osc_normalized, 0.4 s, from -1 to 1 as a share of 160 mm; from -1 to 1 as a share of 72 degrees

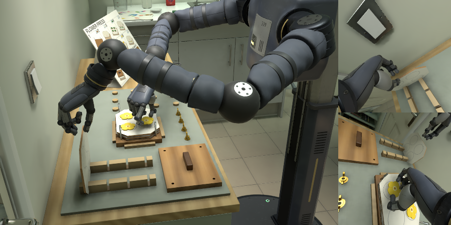R 511 32 60, 0 0 -100, 60 80 0, 26, tips 16 19 106, 16 76 108, 6 43 69, -10 41 61, -21 40 55. L 702 250 182, 0 0 -100, -100 2 0, 14, tips 15 -33 124, 24 -62 125, 6 -61 125, -10 -40 66, -21 -39 60. Base. Camera 594 1087 635, -13 -88 -46, -99 17 -3

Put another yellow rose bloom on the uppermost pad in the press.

[-0.001, -0.002, -0.051, 0.000, 0.000, 0.000, 0.76, 0.000, 0.000, 0.000, 0.000, 0.000, 0.000, 0.000, 0.000, 0.000, 0.000, 0.000, 0.000, 0.000, 0.000, 0.000, 0.000, 0.000, 0.000, 0.000, 0.000, 0.000, 0.70, 0.000, 0.000, 0.000, 0.000, 0.000, 0.000, 0.000, 0.000, 0.000, 0.000, 0.000, 0.000, 0.000, 0.000, 0.000, 0.000, 0.000, 0.000]
